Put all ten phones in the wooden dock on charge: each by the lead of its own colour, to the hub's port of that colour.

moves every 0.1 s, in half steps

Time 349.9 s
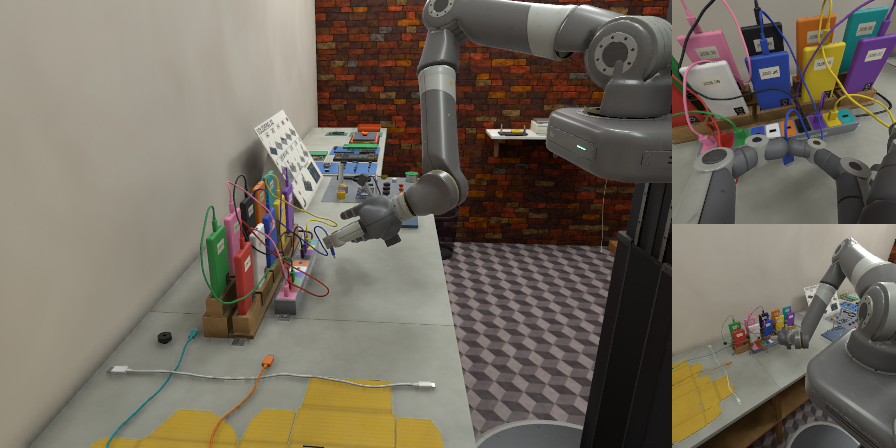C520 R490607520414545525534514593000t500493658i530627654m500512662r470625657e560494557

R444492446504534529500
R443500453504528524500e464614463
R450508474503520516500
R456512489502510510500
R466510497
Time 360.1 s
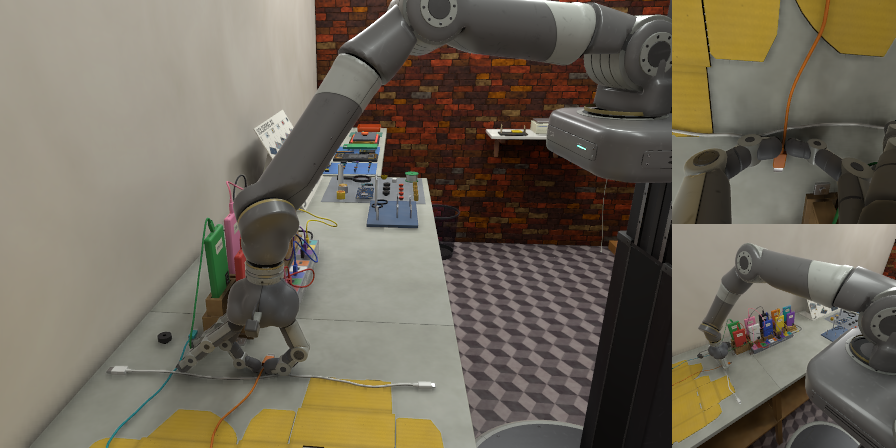C520 R464631434492600501401492511002t500486657i530625657m500511660r470624658e532493467

Rt500503501m500495500
Rt500498501m500495500
Rm500495500
Rm500494499
Rt500503499i500498501m500495497r500502498
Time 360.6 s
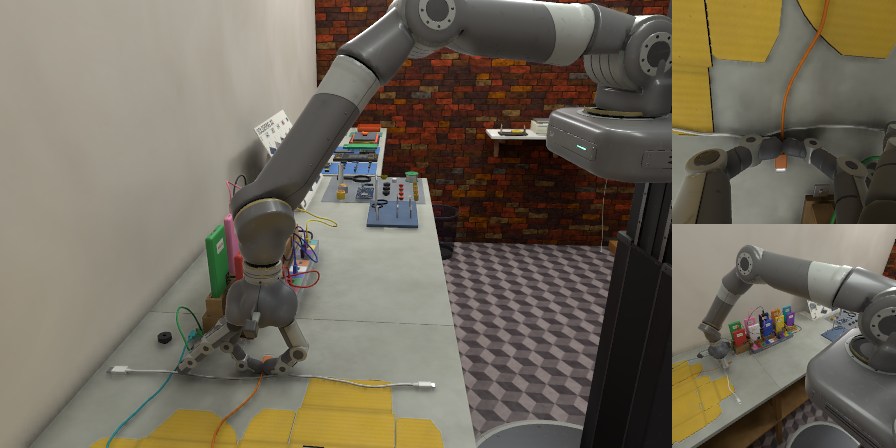C520 R464631434493600501401493510000t500486657i530625657m500507661r470622659e532494467

Ri500496504r500500499
Ri500495505m500496497r500499500
Ri500495504m500495497
Ri500497502r500502498
hold
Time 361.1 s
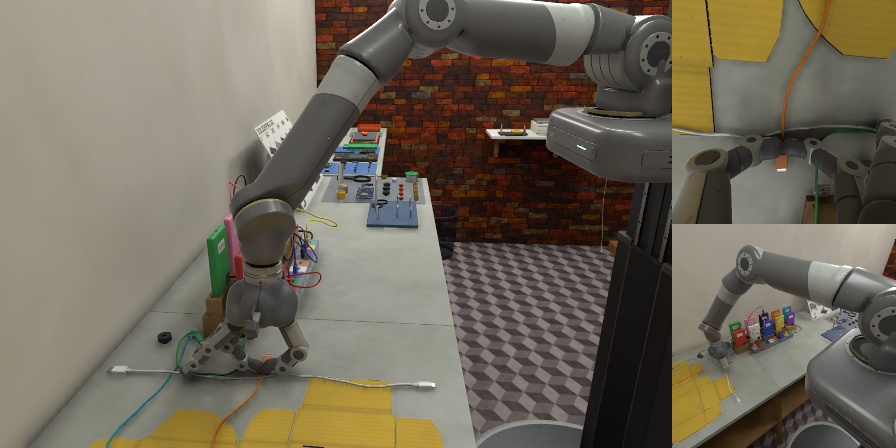C520 R464631434493600501401493510000t500487657i530618662m500508660r470616664e532494467

Ri500498501r500504497
hold
hold
R503500501
R503492501
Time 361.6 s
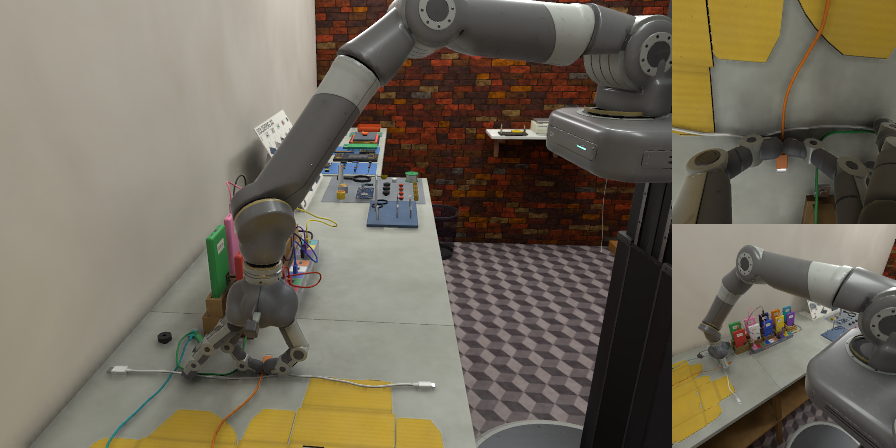C520 R464631434494600501401494510000t500487657i530616663m500508661r470619662e532493467

R501480502
R501472502i500499501
R503474501i500497502r500499501
R500480500i500497503r500498501
Ri500497503r500498502
